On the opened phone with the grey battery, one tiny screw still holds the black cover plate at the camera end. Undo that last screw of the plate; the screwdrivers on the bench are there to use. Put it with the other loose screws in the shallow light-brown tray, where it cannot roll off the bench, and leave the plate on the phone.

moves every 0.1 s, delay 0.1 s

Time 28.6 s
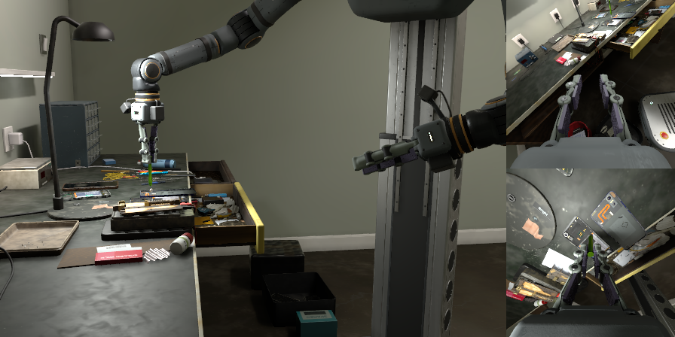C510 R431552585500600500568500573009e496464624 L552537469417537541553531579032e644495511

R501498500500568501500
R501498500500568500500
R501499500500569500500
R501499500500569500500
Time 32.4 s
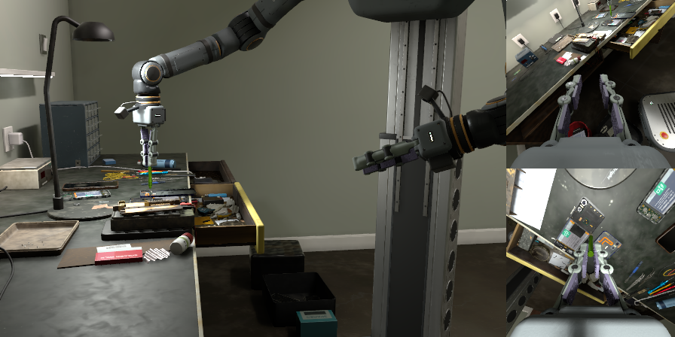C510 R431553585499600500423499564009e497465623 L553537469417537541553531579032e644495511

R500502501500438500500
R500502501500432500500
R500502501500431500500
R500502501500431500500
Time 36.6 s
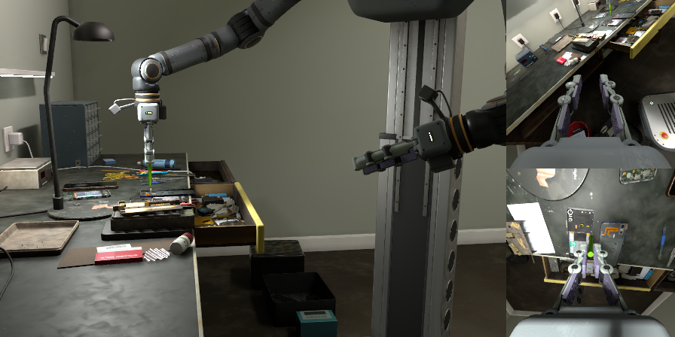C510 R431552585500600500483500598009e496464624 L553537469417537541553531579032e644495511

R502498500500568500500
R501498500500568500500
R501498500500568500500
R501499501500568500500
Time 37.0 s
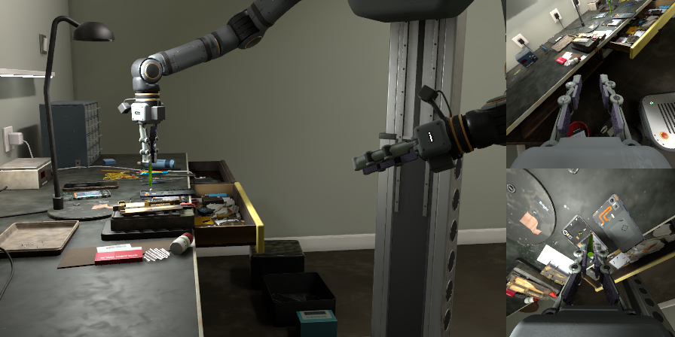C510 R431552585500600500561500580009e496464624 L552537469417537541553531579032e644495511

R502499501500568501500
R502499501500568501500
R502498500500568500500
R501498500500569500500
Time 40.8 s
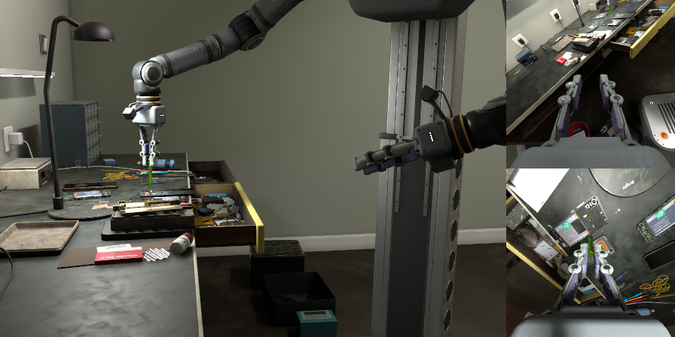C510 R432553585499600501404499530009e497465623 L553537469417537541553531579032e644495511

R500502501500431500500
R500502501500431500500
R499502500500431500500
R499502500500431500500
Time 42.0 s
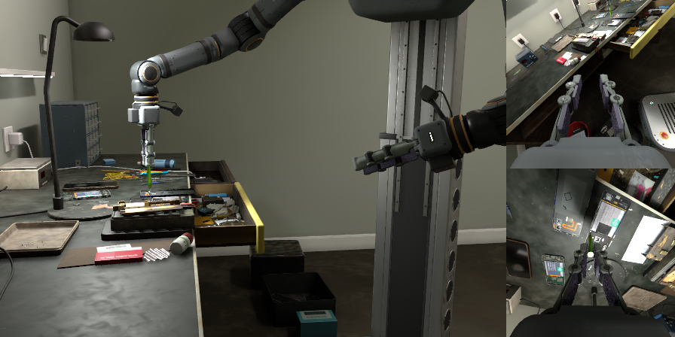C510 R431553585500600500559500419009e496466622 L553537469417537541553531579032e644495511

R502502500500431501500
R502502500501431500500
R501502500501431500500
R502502500501430500500
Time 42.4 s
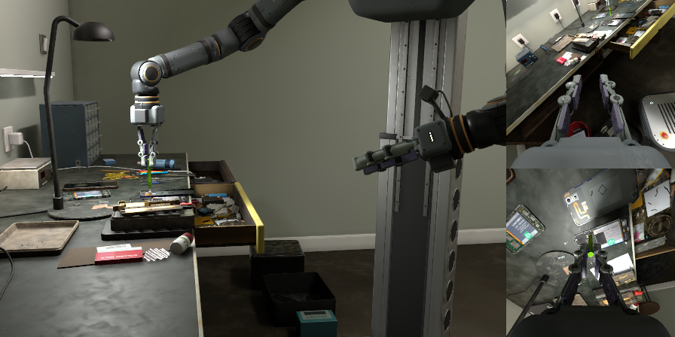C510 R431553584500600500599500490009e497466622 L553537469417537541553531579032e644495511

R502502501500430500500
R502502501500431500500
R502502501500431500500
R502502501500431501500
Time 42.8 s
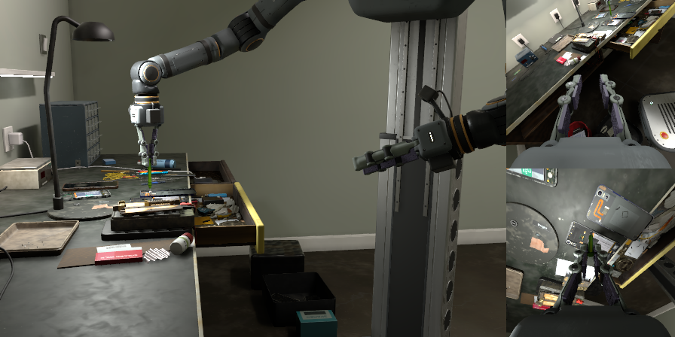C510 R431553584500600500574500567009e497466622 L553537469417537541553531579032e644495511

R501502501500431501500
R501502502500431500500
R501501501500435500500
R501501501500454500500
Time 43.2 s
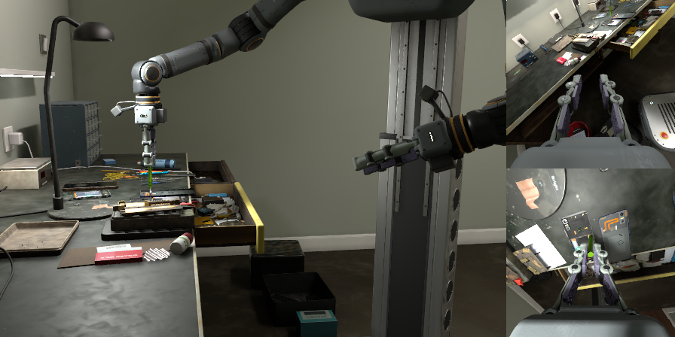C510 R432553585500600501500499600009e497466622 L553537469417537541553531579032e644495511

R501500501499476500500
R501498500
R501496500
R501494500
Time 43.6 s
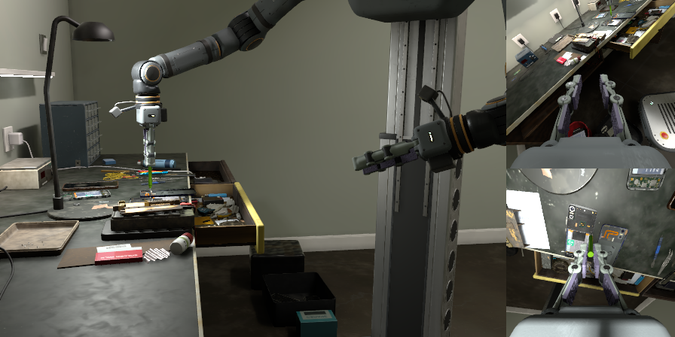C510 R432553585500600500460500592009e497465623 L553537469417537541553531579032e644495511

R501493500
hold
hold
hold
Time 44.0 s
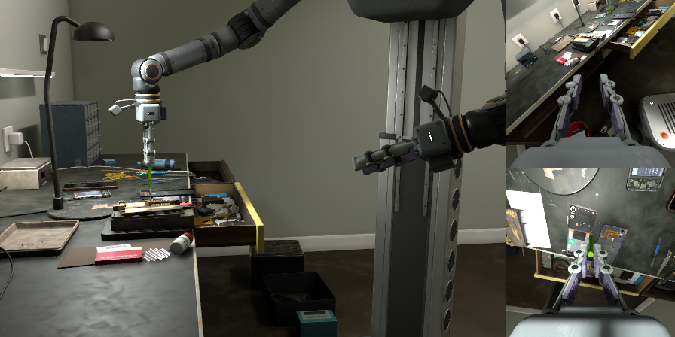C510 R431552585500600500460500592009e496464624 L552537469417537541553531579032e644495511

R501498500
hold
R501498500500504500500
R502498501500523500500
R502498501500546500500
R502499501500562501500
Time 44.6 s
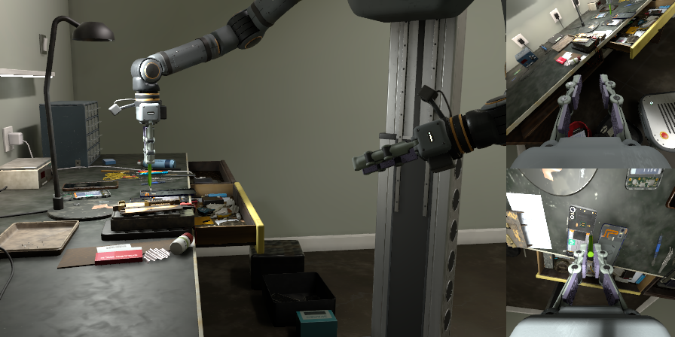C510 R431552585500600500467500594009e496464624 L552537469417537541553531579032e644495511

R501499500500567501500
R501499500500568500500
R501498500500568500500
R501498500500568500500
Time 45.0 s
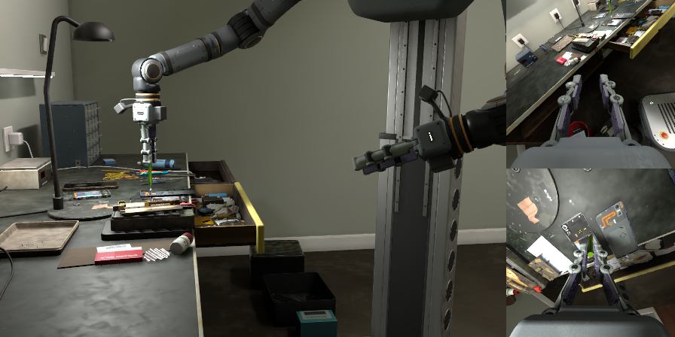C510 R431552585500600500543500591009e496464624 L553537469417537541553531579032e644495511

R501498500500568500500
R502499500500568500500
R502499501500569500500
R502499501500569501500
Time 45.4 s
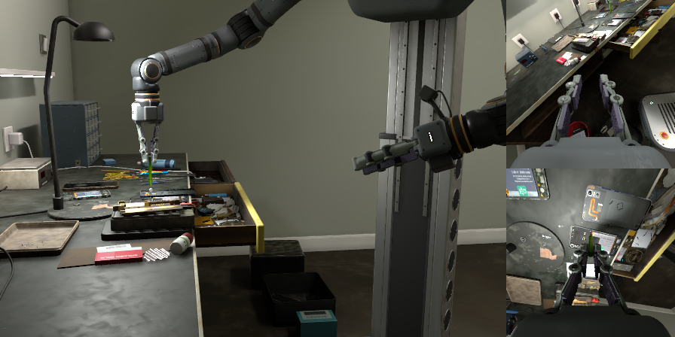C510 R431552585500600500596500529009e496464624 L552537469417537541553531579032e644495511

R501498500500569501500
R501498500499568501500
R501498500499568500500
R502499501499568500500
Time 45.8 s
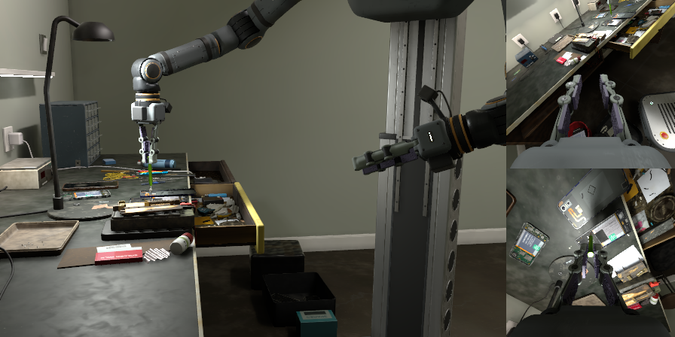C510 R431552585499600500586501448009e496464624 L553537469417537541553531579032e644495511

R501499500500569500500
R501499500500568500500
R501498500500568500500
R502498501499568500500
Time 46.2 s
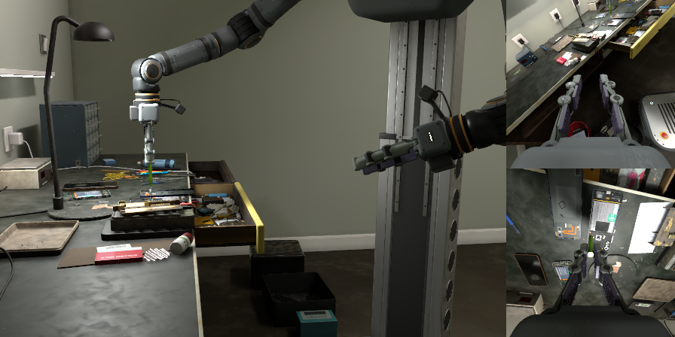C510 R431552585500600500519500402009e496464624 L552537469417537541553531579032e644495511

R502498501499569500500
R502498500500569500500
R501498500500569500500
R501499500500568500500
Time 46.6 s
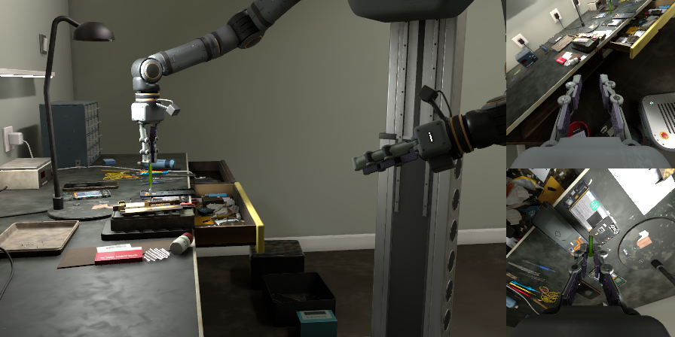C510 R431552585500600500440500420009e496464624 L553537469417537541553531579032e644495511

R501499500500568501500
R502499500500568501500
R502498500500569501500
R502498501499569500500
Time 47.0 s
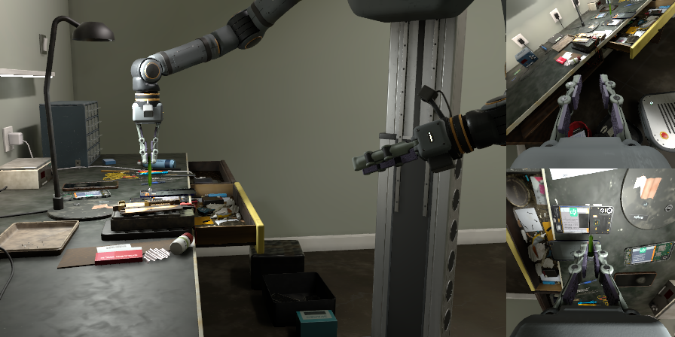C510 R431552585500600500400500491009e496464624 L552537469417537541553531579032e644495511

R501498501499565500500
R501500502500545500500
R501502502
R502502502500506500500
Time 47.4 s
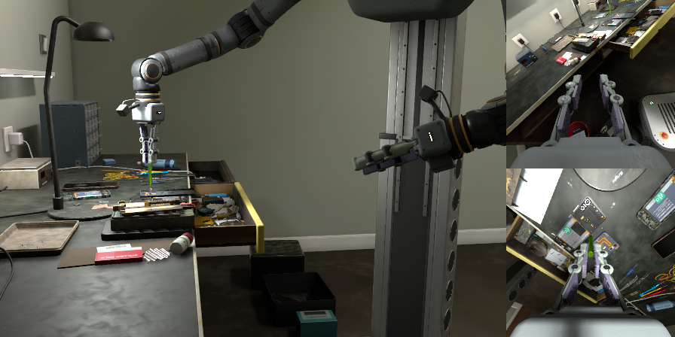C510 R431552585500600500422500563009e496464624 L553537469417537541553531579032e644495511

R502502501
R502500501
hold
hold
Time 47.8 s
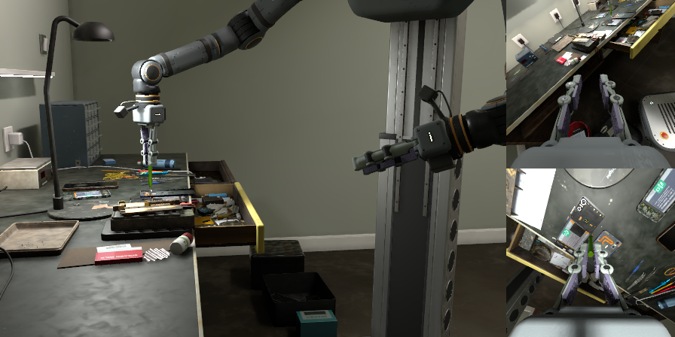C510 R432553585500600500425500567009e497465624 L552537469417537541553531579032e644495511

R501499500
R501500500
R501501500
R501501501
R501501500
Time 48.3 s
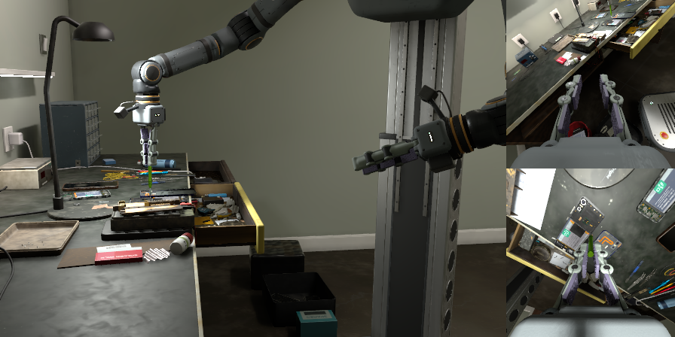C510 R431553585500600500425500567009e497465623 L552537469417537541553531579032e644495511

R501502500500497501500
R501502500500477501500
R501502501500455500500
R500502501500437500500
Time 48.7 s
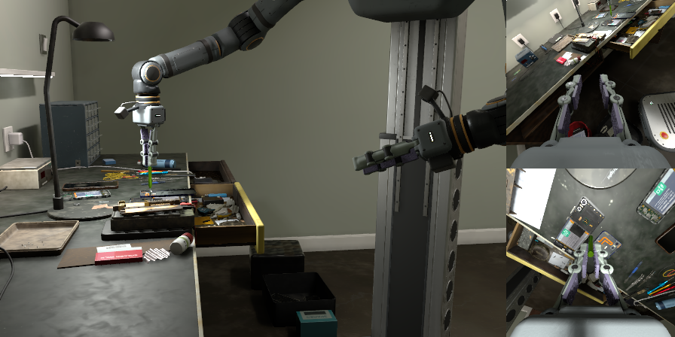C510 R431553585499600500421499562009e497465623 L553537469417537541553531579032e644495511

R500502501500432500500
R500501501501431500500
R500502501501431500500
R500502501501431500500
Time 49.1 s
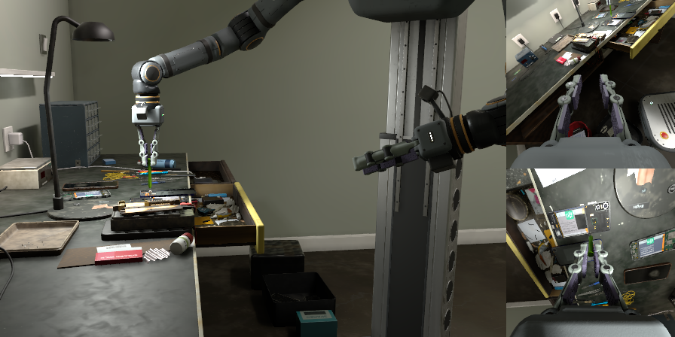C510 R431553585499600500401499488009e497465623 L553537469417537541553531579032e644495511

R500502501500431500500
R500502500500431500500
R500502500500431500500
R500502500501431500500
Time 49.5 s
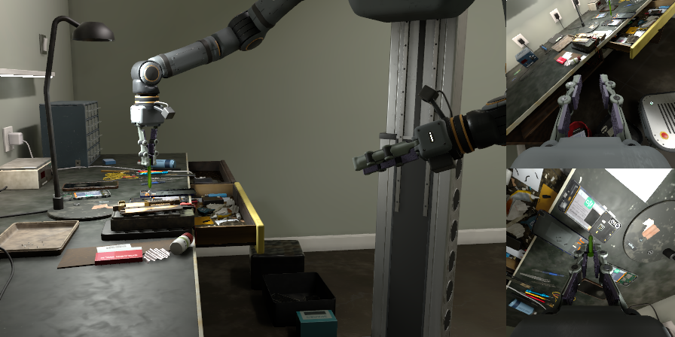C510 R431553585499600500442499418009e496465623 L553537469417537541553531579032e644495511

R500502500501431500500
R501502500501431500500
R501502500500431500500
R501502500500431500500
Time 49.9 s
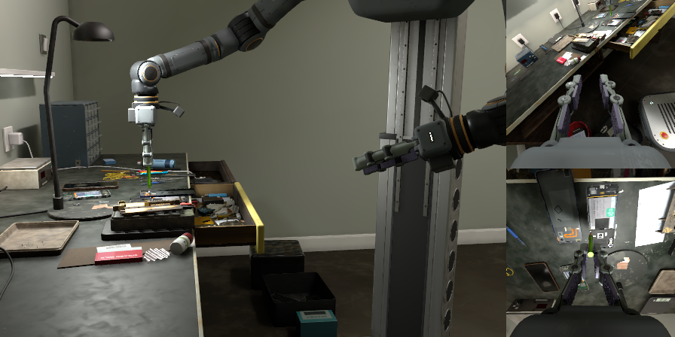C510 R430553585500600500532500405009e496466622 L553537469417537541553531579032e644495511

R501502501500431500500
R501502500501431500500
R502502500501431501500
R502502500501431501500
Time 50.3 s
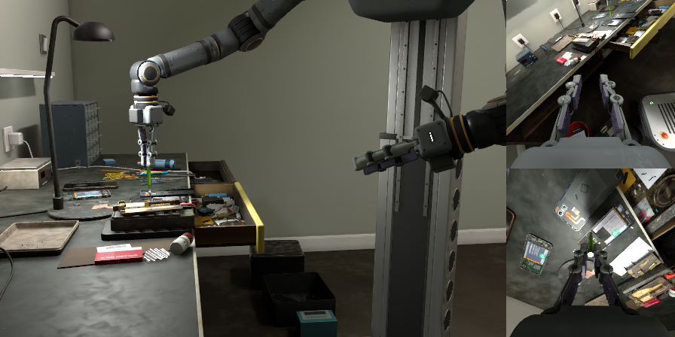C510 R430553585500600500587500451009e496466622 L553537469417537541553531579032e644495511

R502502501500431501500
R501502501500431500500
R501502501500431500500
R501502501501431501500
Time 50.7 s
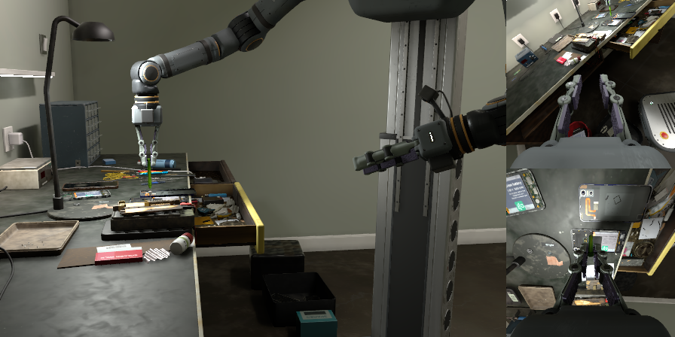C510 R431553584500600500595500531009e496466622 L553537469417537541553531579032e644495511

R502502501500431501500
R502502501500430501500
R501502502500430500500
R501502502500431500500
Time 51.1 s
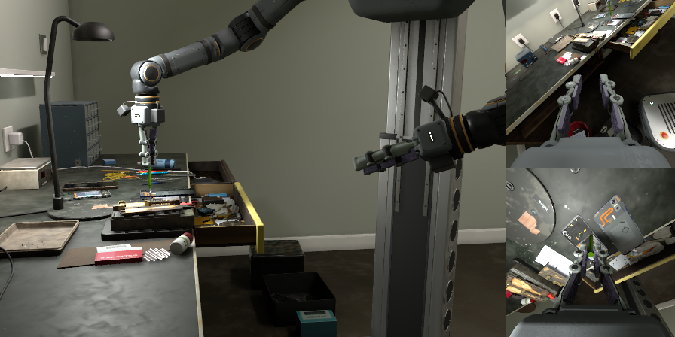C510 R431553585500600500541500591009e497466622 L553537469417537541553531579032e644495511

R501501502500435500500
R502501501500454500500
R501500501
R501498500
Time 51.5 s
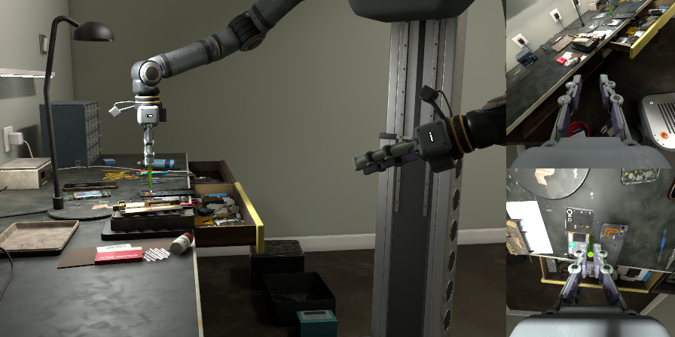C510 R431553585500600500466500594009e497466622 L553537469417537541553531579032e644495511

R501496500
R501494500
R501493500
R502494501
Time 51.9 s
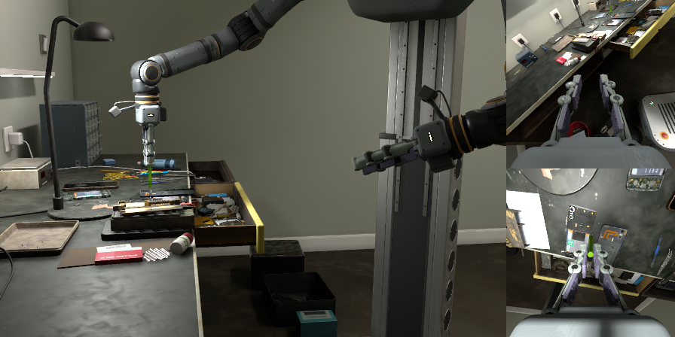C510 R431552585500600500460500592009e496465623 L552537469417537541553531579032e644495511

hold
hold
hold
R501499500500523500500
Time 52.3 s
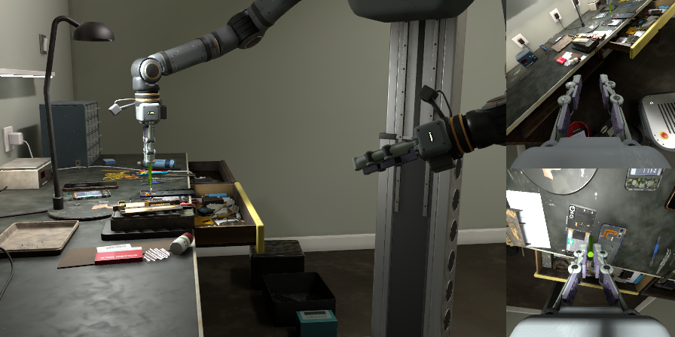C510 R431552585500600500460500592009e496464624 L553537469417537541553531579032e644495511

R501499500500546501500
R501499500500564501500
R502498500500567501500
R502498500499568500500
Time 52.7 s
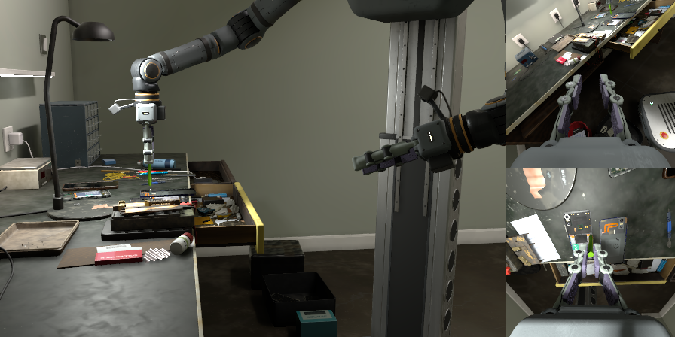C510 R431552585500600501503499600009e496464624 L552537469417537541553531579032e644495511

R502498500499568500500
R501499501499568500500
R501499500500568500500
R501498500500568500500
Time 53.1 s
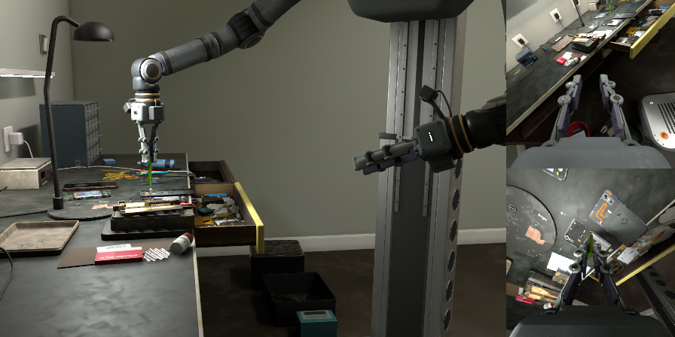C510 R431552585500600500575500566009e496464624 L553537469417537541553531579032e644495511

R502498500500569500500
R502498501500569500500
R502499501500569500500
R501498500500568500500
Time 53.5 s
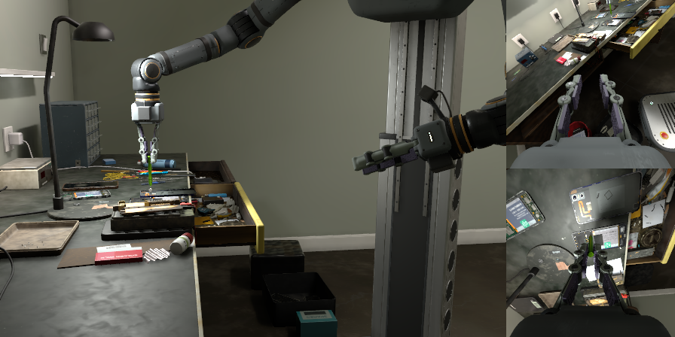C510 R431552585500600500597500477009e496464624 L552537469417537541553531579032e644495511

R501499500500568500500
R501498500500568500500
R501499500500568501500
R501498500500568501500
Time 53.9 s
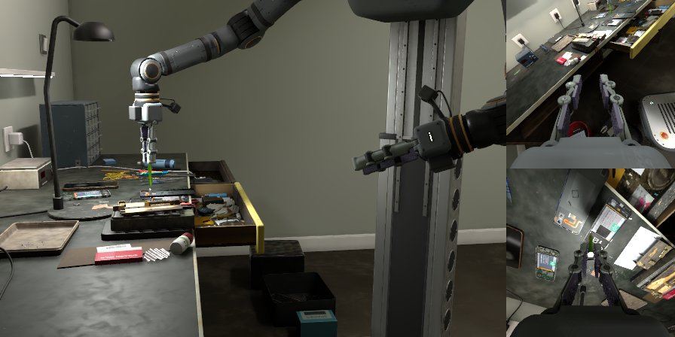C510 R431552585500600500558500418009e496464624 L552537469417537541553531579032e644495511

R502499500500568501500
R502499500499569500500
R502499501499569500500
R501498501499569500500
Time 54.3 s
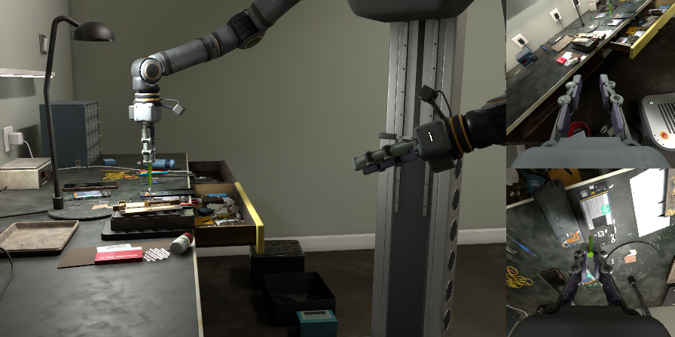C510 R431552585500600500478500402009e496464624 L553537469417537541553531579032e644495511

R501498501500568500500
R501498500500568500500
R502499500500568500500
R502499500500568501500
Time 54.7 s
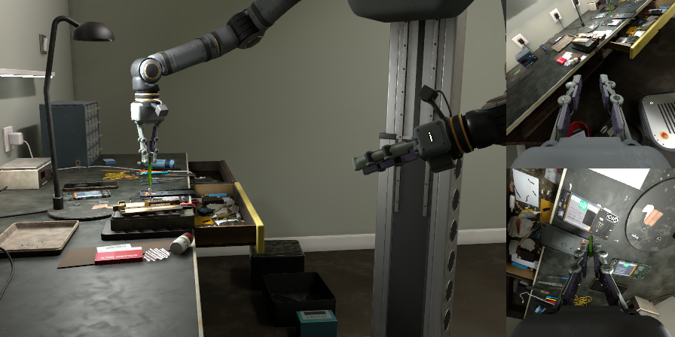C510 R431552585500600500408500460009e496464624 L552537469417537541553531579032e644495511

R502499500500568501500
R501498500500568501500
R501498500499565500500
R501499500499546500500
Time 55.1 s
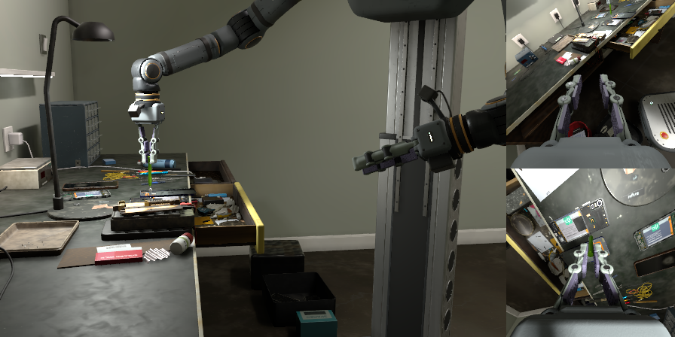C510 R431552585500600500405500531009e496464624 L553537469417537541553531579032e644495511

R501500501
R501501501
R501501500
R501501500
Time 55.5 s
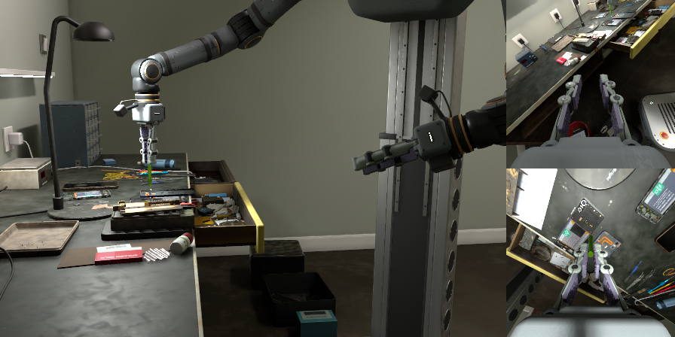C510 R431552585500600500425500566009e496464624 L552537469417537541553531579032e644495511

R501501500
R501501501501501500500
hold
R502499500
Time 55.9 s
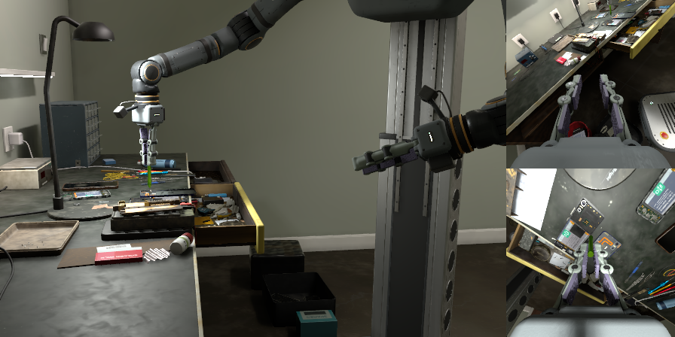C510 R431553585500600500425500566009e497465623 L552537469417537541553531579032e644495511

hold
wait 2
R502498500
R502499500
R502500500
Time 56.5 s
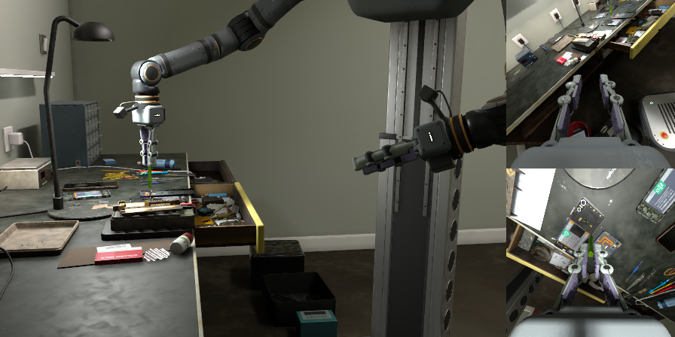C510 R431553585500600501425500567009e497465623 L552537469417537541553531579032e644495511

R501501500
R501501500500496500500
R501501500500477500500
R501501501499454500500
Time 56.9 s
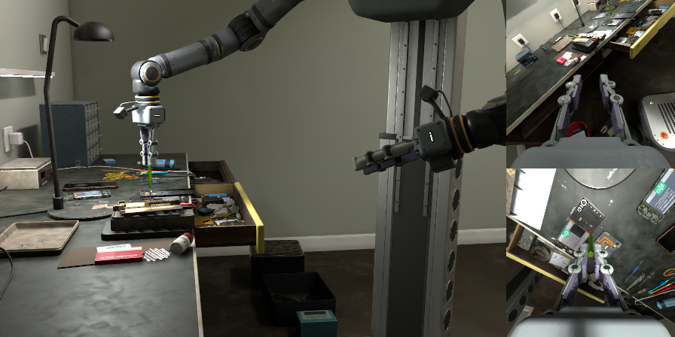C510 R431553585500600501424499565009e497466622 L553537469417537541553531579032e644495511

R501501501499438500500
R501501501500432500500
R500501501500432500500
R500501501500431500500
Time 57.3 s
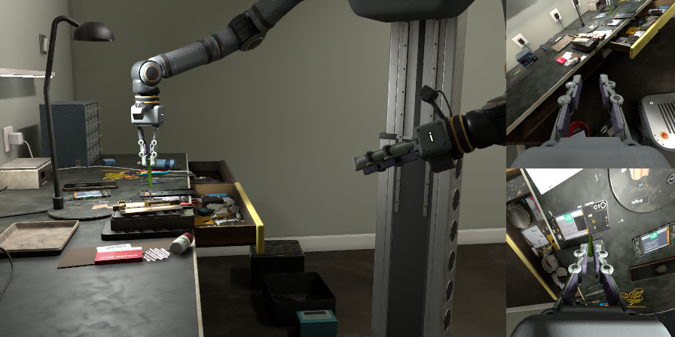C510 R431553585500600500401500488009e497466622 L553537469417537541553531579032e644495511

R500501501500431500500
R500501500500431501500
R500501500500431501500
R500501500500431500500
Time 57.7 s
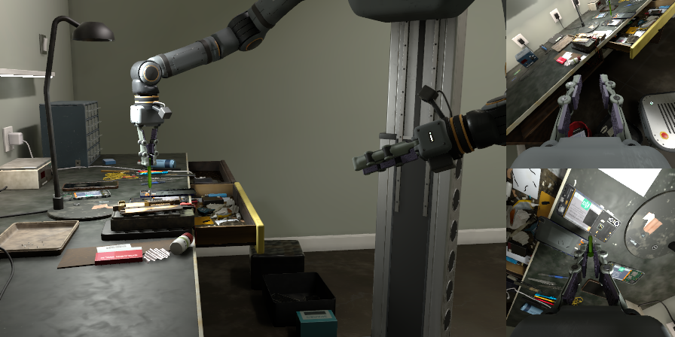C510 R431553585500600500434500425009e496466622 L553537469417537541553531579032e644495511

R500501500500431500500
R500501500500431500500
R501501500500432501500
R501501500500432501500
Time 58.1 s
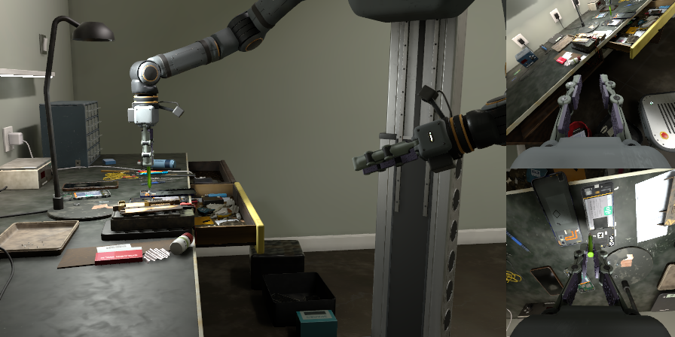C510 R430553585500600500511500401009e496466622 L553537469417537541553531579032e644495511

R502501499500432501500
R501501500501435500500
R501500500501454500500
R501499501
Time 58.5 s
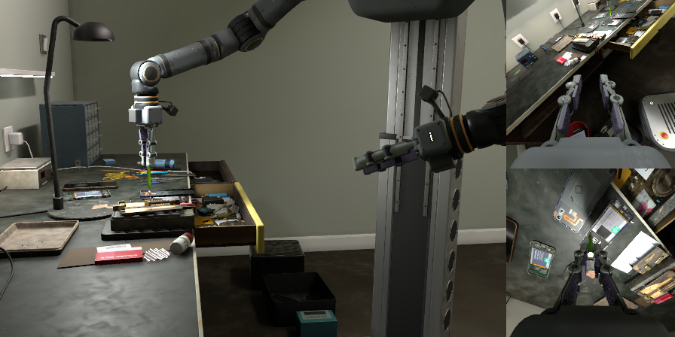C510 R431553584500600500579500439009e496466622 L553537469417537541553531579032e644495511

R502497501500493500500
R502495501
R502492500
R502490500
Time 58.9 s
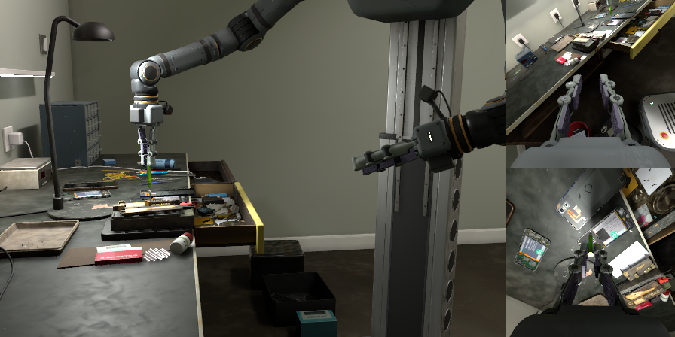C510 R430553585500600500586500449009e496466622 L552537469417537541553531579032e644495511

R502491500
hold
hold
hold
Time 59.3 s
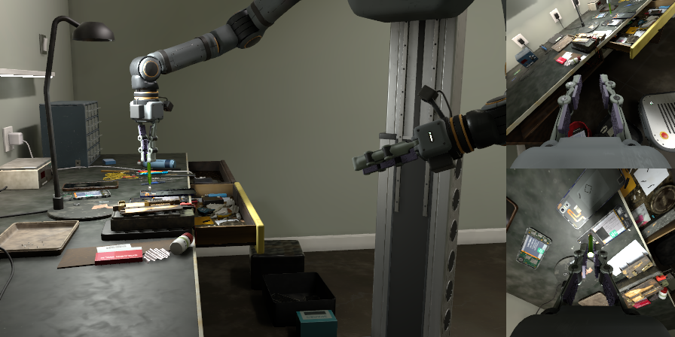C510 R431551584500600500586500449009e496464624 L553537469417537541553531579032e644495511

hold
hold
hold
hold
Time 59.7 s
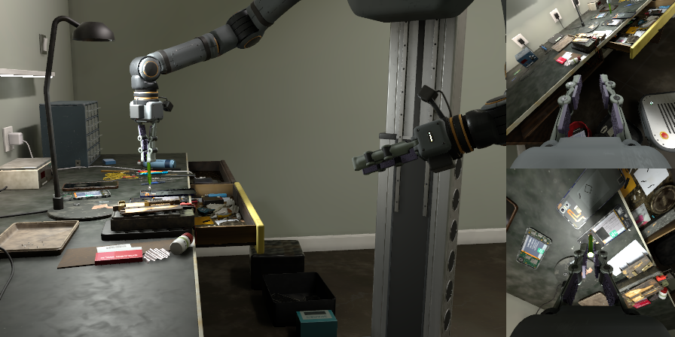C510 R431551584500600500586500449009e496464624 L552537469417537541553531579032e644495511

hold
hold
hold
hold
